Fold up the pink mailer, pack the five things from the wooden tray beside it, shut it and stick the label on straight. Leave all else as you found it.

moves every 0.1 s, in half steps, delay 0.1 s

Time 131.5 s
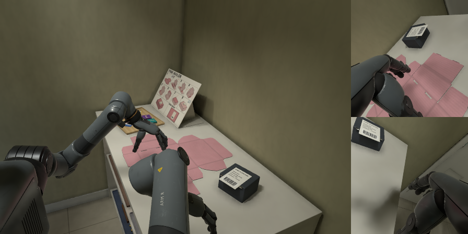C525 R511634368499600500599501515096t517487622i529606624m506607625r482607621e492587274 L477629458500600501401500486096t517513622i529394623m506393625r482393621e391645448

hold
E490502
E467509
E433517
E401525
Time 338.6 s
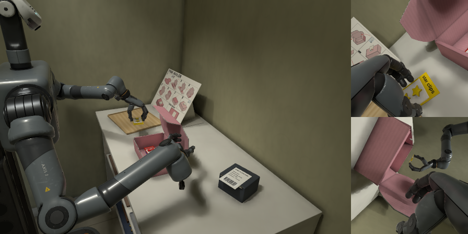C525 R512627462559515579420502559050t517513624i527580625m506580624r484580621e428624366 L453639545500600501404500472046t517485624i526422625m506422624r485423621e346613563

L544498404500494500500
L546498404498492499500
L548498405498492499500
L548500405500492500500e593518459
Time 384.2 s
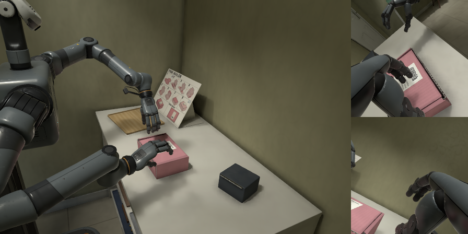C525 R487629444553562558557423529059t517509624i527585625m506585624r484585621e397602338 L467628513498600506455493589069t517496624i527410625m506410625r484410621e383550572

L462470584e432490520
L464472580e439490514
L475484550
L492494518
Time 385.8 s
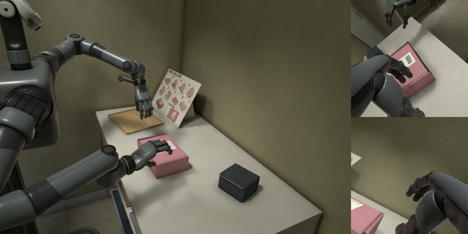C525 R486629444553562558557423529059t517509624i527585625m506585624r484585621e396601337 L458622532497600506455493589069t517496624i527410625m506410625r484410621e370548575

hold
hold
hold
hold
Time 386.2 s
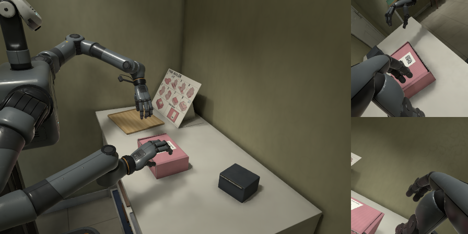C525 R486629444553562558557423529059t517509624i527585625m506585624r484585621e396601337 L458622532497600506455493589069t517496624i527410625m506410625r484410621e370548575

hold
hold
hold
hold
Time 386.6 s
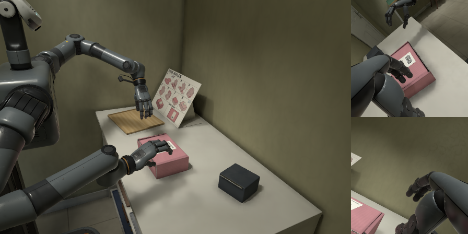C525 R486629444553562558557423529059t517509624i527585625m506585624r484585621e396601338 L458622532497600506455493589069t517496624i527410625m506410625r484410621e370548575

done
